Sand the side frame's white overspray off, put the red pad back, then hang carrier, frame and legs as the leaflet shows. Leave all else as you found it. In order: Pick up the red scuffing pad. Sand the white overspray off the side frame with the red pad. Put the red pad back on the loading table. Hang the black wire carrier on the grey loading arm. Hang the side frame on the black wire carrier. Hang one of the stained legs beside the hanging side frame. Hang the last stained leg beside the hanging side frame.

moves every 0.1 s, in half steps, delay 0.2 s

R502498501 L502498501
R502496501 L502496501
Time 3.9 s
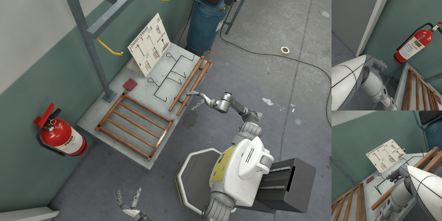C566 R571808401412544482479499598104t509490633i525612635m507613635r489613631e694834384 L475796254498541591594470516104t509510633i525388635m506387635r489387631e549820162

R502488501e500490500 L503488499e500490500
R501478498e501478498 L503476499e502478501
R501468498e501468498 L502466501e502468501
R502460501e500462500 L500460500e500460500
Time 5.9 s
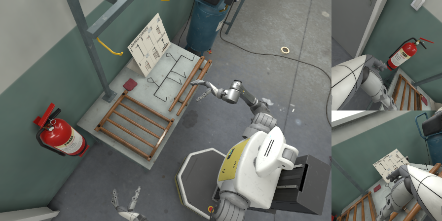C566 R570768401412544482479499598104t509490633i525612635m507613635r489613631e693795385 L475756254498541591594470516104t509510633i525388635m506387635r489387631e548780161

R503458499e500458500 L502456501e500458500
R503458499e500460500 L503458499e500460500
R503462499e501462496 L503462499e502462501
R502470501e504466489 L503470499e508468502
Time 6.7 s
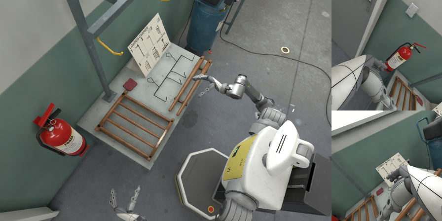C566 R571755401412544482479499598104t509490633i525612635m507613635r489613631e694781384 L475743254498541591594470516104t509510633i525388635m506387635r489387631e549767162

hold
hold
B504497500
B513491500
B526483500
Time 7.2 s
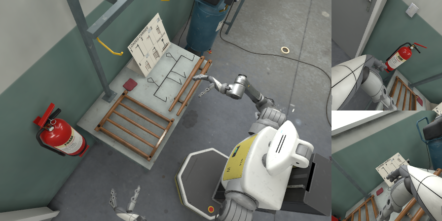C566 R571755401412544482479499598104t509490633i525612635m507613635r489613631e693781385 L475743254498541591594470516104t509510633i525388635m506387635r489387631e549767162

L498500508 B537475500
B544470500
B546468500
B545469500
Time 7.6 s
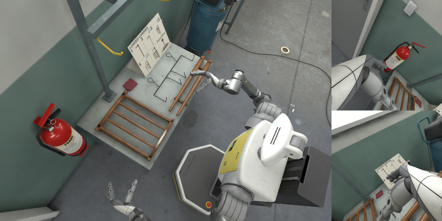C566 R566755412412544482479498598104t509490633i525612635m507613635r489613631e688781395 L470743264498541591594470516104t509510633i525388635m506387635r489387631e544767173

B539473501
B530480501
B518488500
hold
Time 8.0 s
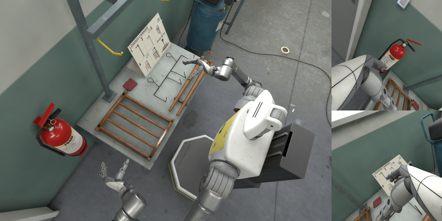C566 R554755436412544481479499598104t509490633i525612635m507613635r489613631e677781419 L459743288498541591594470516104t509510633i525388635m506387635r489387631e533767196

hold
hold
hold
hold
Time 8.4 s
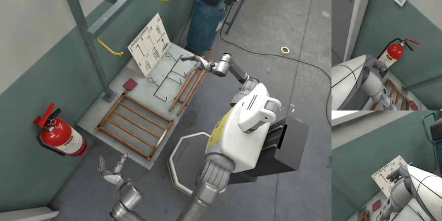C566 R553755438412544482479499598104t509490633i525612635m507613635r489613631e676781421 L458742290498541591594470516104t509510633i525388635m506387635r489387631e532767198

hold
hold
hold
hold
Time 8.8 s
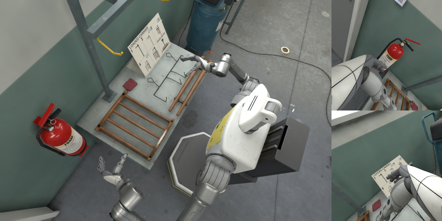C566 R553755438412544482479499598104t509490633i525612635m507613635r489613631e676781421 L457743290498541591594470516104t509510633i525388635m506387635r489387631e532767198

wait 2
L503500499503498497500
L503504499507496490500
L504508499512492483500
L504512499518488476500e510508501
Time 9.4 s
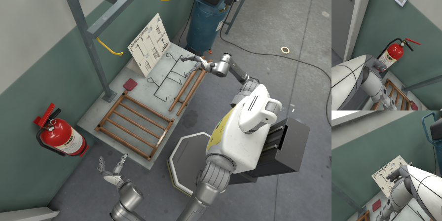C566 R553755438412544482479499598104t509490633i525612635m507613635r489613631e676781421 L457743290498540592593468516104t509510633i525388635m506387635r489387631e532767198

L504516499525486468500e515508500
L505520497530482459500e516512501
L506524495532478451500e518516503
L506530494536474444500e522520505
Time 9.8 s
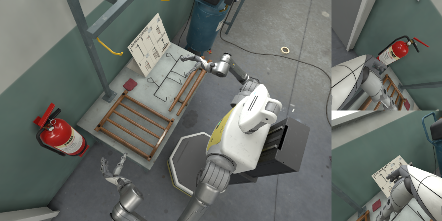C566 R553755438412544482479499598104t509490633i525612635m507613635r489613631e676781421 L458746290496526597583447518104t509510633i525388635m506387635r489387631e535770199

L508536494541470437500e526520504
L509542492541468431500e528520505
L510548488543464423500e531522508
L511552487542462419500e533522508
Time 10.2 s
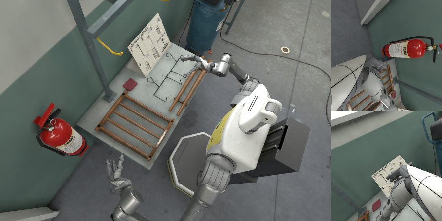C566 R553755438412544482479499598104t509490633i525612635m507613635r489613631e676781421 L458752289481502598547412511104t509510633i525388635m506387635r489387631e541774200

L515558486544460413500e535522509
L521562486543460409500e537522508
L526566485542458406500
L531568487539458401500
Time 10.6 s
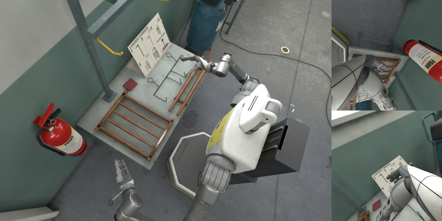C566 R553755438412544482479499598104t509490633i525612635m507613635r489613631e676781421 L459762286455492589494401488104t509510633i525388635m506387635r489387631e547778201

L537568489537460401500
L543566490536460400500
L549564492534462399500e544518512
L550558493532464403500e541518515
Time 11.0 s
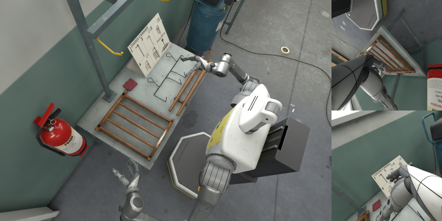C566 R553755438412544482479499598104t509490633i525612635m507613635r489613631e676781421 L466780282428516568437444447104t509510633i525388635m506387635r489387631e558784203

L554552496530466405500e540516513
L555544498527470408500e538512512
L554538500526474412500e536510511
L552530502524476417500e534510511
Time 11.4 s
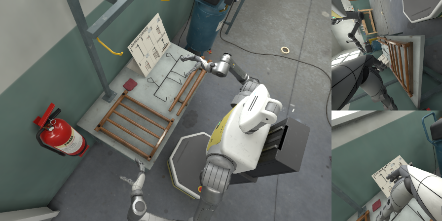C566 R553755438412544482479499598104t509490633i525612635m507613635r489613631e676781421 L477794281437553557437509423104t509510633i525388635m506387635r489387631e568787206

L547524502522480423500e532508510
L542518501519482433500e529506509
L537514501517484440500e527506508
L531510501514488448500e522506509
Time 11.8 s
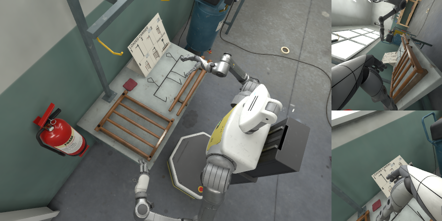C566 R553755438412544482479499598104t509490633i525612635m507613635r489613631e676781421 L489801281467573560471552420104t509510633i525388635m506387635r489387631e575789209

L527506502511492457500e517504507
L521504500508494467500e513502504
L515502500507496477500e510502503
L508500500504498489500e506500502
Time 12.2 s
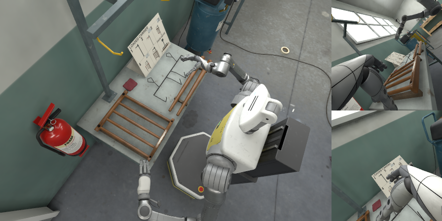C566 R553755438412544482479499598104t509490633i525612635m507613635r489613631e676781421 L496804282489575565500565424104t509510633i525388635m506387635r489387631e579790210

L503498499501498496500
L501498498
hold
hold
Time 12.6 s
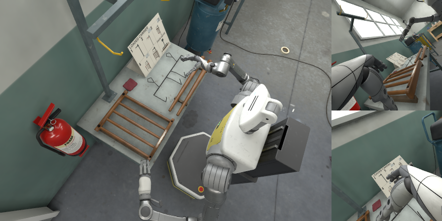C566 R553755438412544482479499598104t509490633i525612635m507613635r489613631e676781421 L498804282494574567507567426104t509510633i525388635m506387635r489387631e580790210

R501498498497500501500
R492494491491498508500
R481488481478494516500e488510498
R467478471460490527500e481512500
R456466461441488540500e472520495
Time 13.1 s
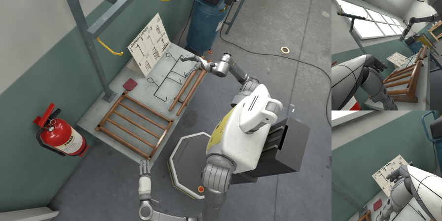C566 R551754437411540478478503597104t509490633i525612635m507613635r489613631e674782420 L498804282494574567507567426104t509510633i525388635m506387635r489387631e580790210

R450452459424486549500e461528490
R449436463404482558500e454532488
R450424474386478563500e443534486
R455418496368476566500e436536484
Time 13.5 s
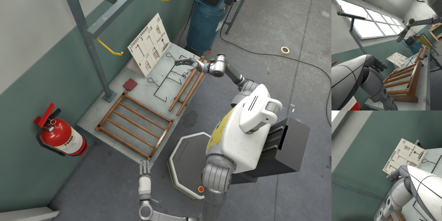C566 R541744428408495461462539584104t509490633i525612635m507613635r489613631e666788419 L498804282494574567507567426104t509510633i525388635m506387635r489387631e580790210

R459424525352474565500e428536482
R459444552340472563500e421534477
R453474575332470561500e415532476
R440514590325468558500e412530472
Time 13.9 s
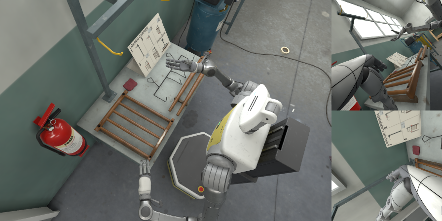C566 R532725431434425491425565514104t509490633i525612635m507613635r489613631e650795416 L498804282494574567507567426104t509510633i525388635m506387635r489387631e580790210

R426558590324468554500e408524471
R410600574326472546500e411518470
R399630548332476542500e416512474
R392656518341482532500e420506475
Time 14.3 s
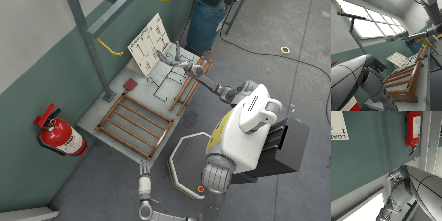C566 R518731453457448574416494447104t509490633i525612635m507613635r489613631e630801409 L498804282494574567507567426104t509510633i525388635m506387635r489387631e580790210

R393660485352490525500e425502479
R402654459367496517500e431498478
R416642440384502510500e439496481
R434622431403504503500e447496481
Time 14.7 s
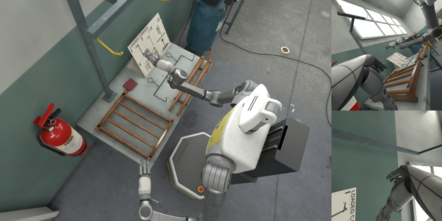C566 R495767455450534579431429487104t509490633i525612635m506613635r489613631e613801403 L498804282494574567507567426104t509510633i525388635m506387635r489387631e580790210

R450598432422506501500e457496484
R465572443442506498500e466494489
R479548460461506496500e477496493
R490524478480502498500e486496498
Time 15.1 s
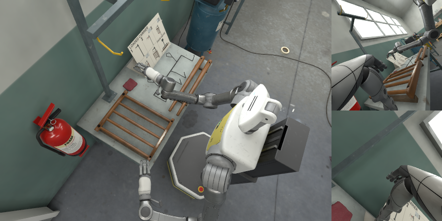C566 R481794440450575543434435537104t509490633i525612635m507613635r489613631e604801399 L498804281494574567507567426104t509510633i525388635m506387635r489387631e580790210

Re496498501
hold
hold
R502498501
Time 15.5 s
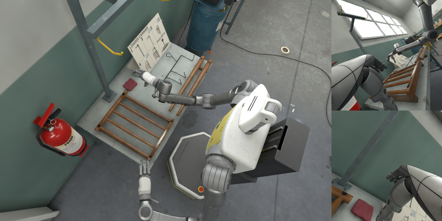C566 R479799435452581534434441546104t509490633i525612635m506613635r489613631e603800399 L498804282494574567507567426104t509510633i525388635m506387635r489387631e580790210

hold
hold
R504498501
hold
R504498501
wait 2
R489512507495502494500t500502501i500498501m500498500r500498500e485488522
R474528515491504489500t501506501i500494501m500494500r500494500e470478541
R463542524488504484500t501508500i500491500m500491500r500491500e455472536
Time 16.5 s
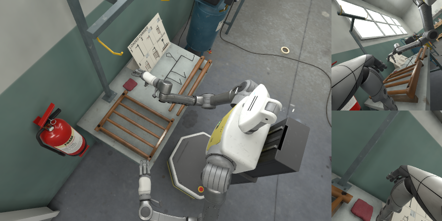C566 R479800436452581534434442547104t509490633i525612635m506613635r489613631e602800400 L498804281494574567507567426104t509510633i525388635m506387635r489387631e580790210

R458548527485502481500t502509500i500493499m500490500r500490500e447466534
R464540522486502483500t502510500i500495498m500489500r500490500e453464538
R474528517491502489500t502510500i500495499m500489500r500490500e464472527
R489514509495502494500t502511500i500492500m500489500r500489500
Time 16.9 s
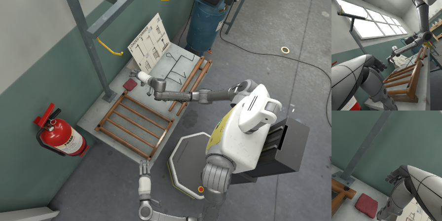C566 R471809440464589527428455553085t510500634i525601636m506602635r489602631e592793409 L498804282494574567507567426104t509510633i525388635m506387635r489387631e580790210

Rt501504500i500494500m500495500r500495500
R502498501t501504500i500494500m500496500r500496500
Rt499500500i500499500m500499500
Rt501512499i500494500m500496499
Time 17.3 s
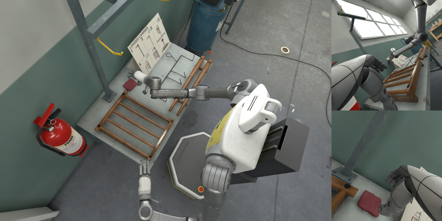C566 R468813442468591524427460555065t512511634i525593635m506591635r489591631e590791410 L498804281494574567507567426104t509510633i525388635m506387635r489387631e580790210

R499504504497500495500t500501500i500498500m500499500
R494514506493500489500i500498500
R486524510488498486500
R483532514485498481500
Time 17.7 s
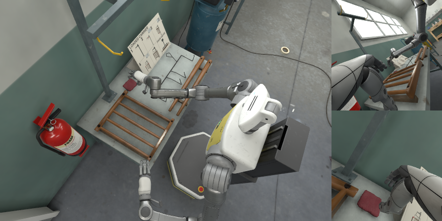C566 R468814442470593523426462556056t513516634i525589635m506588635r489590631e588790410 L498804281494574567507567426104t509510633i525388635m506387635r489387631e580790210

R482536517482500476500
R480538517482500476500
R481540515482500478500
R483542514484500478500
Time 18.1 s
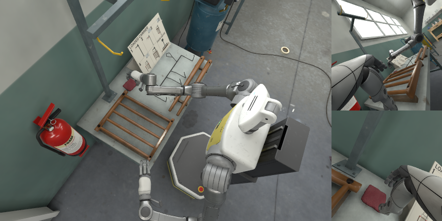C566 R465821445483598513422478559060t512513634i525589635m506589635r489590631e580785412 L498804282494574567507567426104t509510633i525388635m506387635r489387631e580790210

R488542511488500484500
R496546507494500492500
R499542502
R502534501500500500500
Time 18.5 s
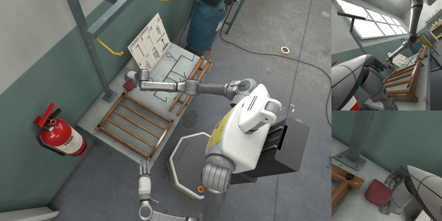C566 R461832447499600501420499560060t512513634i525589635m506589635r489590631e567775411 L498804282494574567507567426104t509510633i525388635m506387635r489387631e580790210

R502524501
R504522499
R504520499
hold
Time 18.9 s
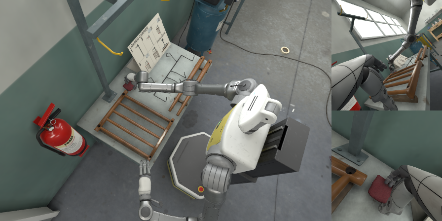C566 R461838447499600501420499560059t512513634i524588635m506588635r489590631e566775409 L498804281494574567507567426104t509510633i525388635m506387635r489387631e580790210

Ri501500501m500502501
hold
Rt500501500r500499500
R506516500t501504500i500496500m500497501r500496500 L501500503t501496501i500504501m500504500r500504500
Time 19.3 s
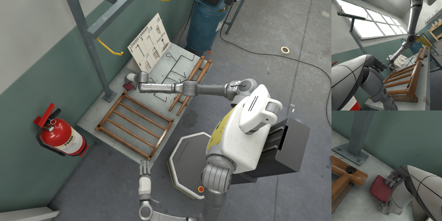C566 R460838447498600502420498560059t512513634i525588635m506588635r489589631e566775409 L498804281494574567507567426104t509510633i525388635m506387635r489387631e580790210

R506518502t501505500i500495500m500496501r500495500 L501500504t501493501i500507501m500507500r500507500
Rt501505500i500495500m500496501r500495500 L503502505t501491500i500509500m500510500r500510500
R506518500t501504500i500495500m500496501r500495500 L503502505t502490500i500510500m500510500r500510500
Rt501504500i500495500m500496501r500495500 L500502506t502490500i500510500m500511500r500511500
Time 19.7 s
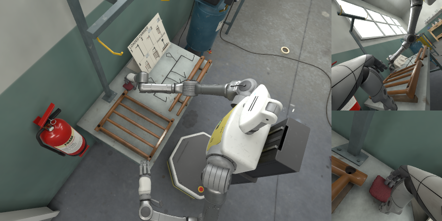C566 R460838448498600502420497560054t513515634i525585635m506585635r489586631e565775409 L498804282494574567507567426098t509506634i525392636m506391635r489391631e580790211

Rt501504500i500495500m500496501r500495500 L500502506t502490500i500510500m500511500r500510500
Rt501504500i500495500m500496500r500495500 L502504507t502490500i500510500m500511500r500511500
Rt501504500m500496500r500495500 L502504507t502490500i500510500m500510500r500510500
Rt501505500i501496500m500496501r500495500 L501504509t502490500i500510500m500510500r500511500
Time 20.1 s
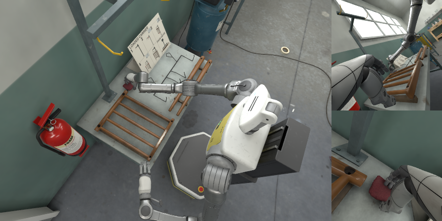C566 R460838448498600502420497560047t513518634i524581635m506580635r489581631e565774409 L498805283494574567507567426071t511493634i525406636m506405635r489405631e580790211

Ri501496500r500495500 L501506509t502490500i500510500m500511500r500511500
Rt501505500i500496500m500496501r500495500 L501506509t501491500i500510500m500511500r500511500
R509520497t501505500i500495500m500496500r500495500 L501504509t501491500i500511499m500511500r500511500
Rt501505500m500501500r500494500 L503504509t501491500i500511499m500511500r500510500
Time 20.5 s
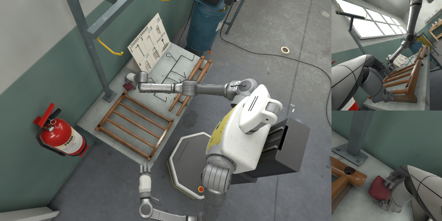C566 R460838448498600502420497560041t514521634i525579635m506577635r489576631e565774409 L498807284494574567507567426042t514479634i525420636m506421635r489420631e580791212

Rt501506500i500501500r500494500 L504506508t502490500i500506500m500505500r500505500
Rt501506500i500501500r500494500 L502506507t500497500i500504500m500505500r500505500
Rt501506500m500501501r500493499 L501504509t500497500i500503500
Rt501507499i500501500m500501501r500493499 L501504509t500500499i500501500m500501500r500502500
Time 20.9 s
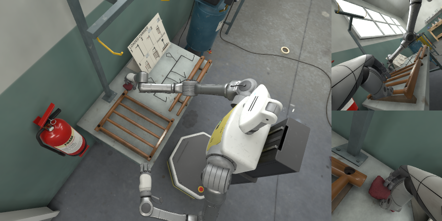C566 R460838448498600502420497560038t514524635i525579635m506578634r489572632e565774409 L498808286494574567507567426020t516468634i525431635m506432635r489431631e581792213

Rt501507499r500496499 L502504507498502499500t501488497i499506498m500503498
Rm500501501r500498499 L503502505t500499500i500501500m500500499
Ri500501501m500501501 L503502505500500500500t500499500i500501500m500501500
Rt501505500 L500502506t500490497i499506498m500504499
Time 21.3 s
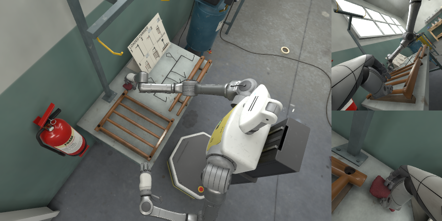C566 R460838448498600502420497560036t515528634i525581635m506578634r489569632e565774409 L499809287494575566506567426010t517462633i524436634m506435634r489434631e580792214

Rm500501501r500498499 L500502506t502477491i498514495m500507498
Rt501505500m500501501 L501502504t499504502i501497501m500498501
Rt501507500r500498499 L501502503
Rr500499500 L501500503t498511504
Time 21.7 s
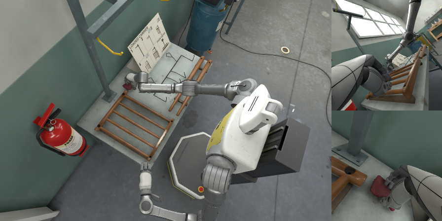C566 R460838448498600502420497560035t515530635i524583636m506579634r489571632e565774409 L499810288494574567507567426000t518452630i524441633m506440633r489434631e580792214

Rt501503499m500501501r500502500 L501500503
Rt502521493i500488498m500495500r500504500
Rt504537484i499478495m500490498
Rt506544477i498473493m500486497
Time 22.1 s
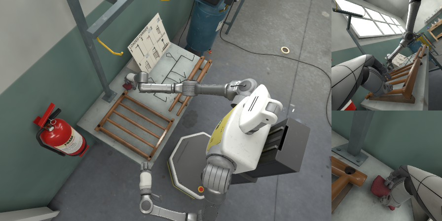C566 R460838448498600502420497560033t515532635i524583636m506580635r489573632e565774409 L499810288494574567507567426014t516464635i525434635m506434635r489434631e580793214

Rt503529483m500489497r500495499
Rt501518489m500490497r500493498
Rt500515491i499478493m500490497r500493498 L503496503
Rt500515491i499477493m500490498
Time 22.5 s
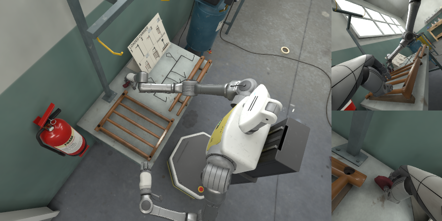C566 R460839448498600502420497560000t521560624i524575634m506575633r489572631e565774409 L499810288494574567507567426014t516464635i525434635m506434635r489434631e580793214

Rt501516490m500490498
Rt501517490i498477493m499489498r500497500
Rt501518489i498477493m499489497
R510514495t501518489r500497499
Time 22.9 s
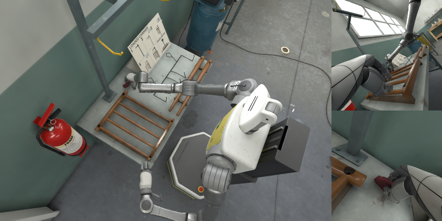C566 R460839448498600502420497560000t521560625i525575634m507573634r489568630e565774409 L499810289494574567507567426014t516464635i525434635m506434635r489434631e580792214

R510494495t501518488i498476492r500499500
R510472495497500497500t501518489m500489497r500499500
R512446495501500503500t501518489i497476492r500498500
R513428493507500511500t501518488i497476492m500489496e539520523 L503498499
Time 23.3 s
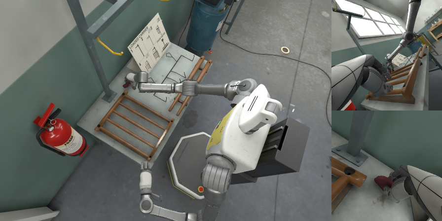C566 R460838448498600502420498560000t521561625i525575635m506572634r489567630e565775409 L499810289494574567507567426014t516464635i525434635m506434635r489434631e580793214

R518430491513500519500t501518488i497475492e551532518
R521436486518500524500t501518488
R524440484519500527500t501518488i498475491
R524444484519500525500t501519488
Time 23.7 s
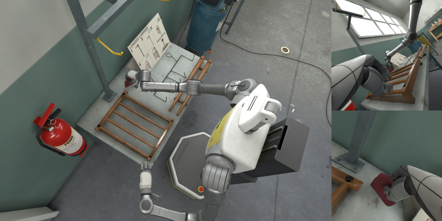C566 R463823446489599509421486559000t521561625i524575635m506571634r489565630e577783413 L499810289494574567507567426014t516464635i525434635m506434635r489434631e581793214

R521456488514500521500t501519488i498474491m500489496
R513468492510500516500t501519488r500499500
R507484498506500508500t501519488r500498500
Rt501520488r500497500
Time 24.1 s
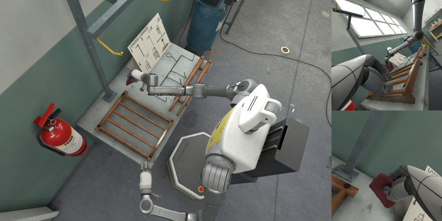C566 R466812443472594520425466556000t521561626i525574635m506570634r489565630e586789412 L499810289494574567507567426014t516464635i525434635m506434635r489434631e580793214

Rt501520487r499500500
Rt501520487r500503501
R506496495500498500500t501520487m500489495r500504501 L503500503
R512494476501492504500t501520487r500501500 L503508509497504501500
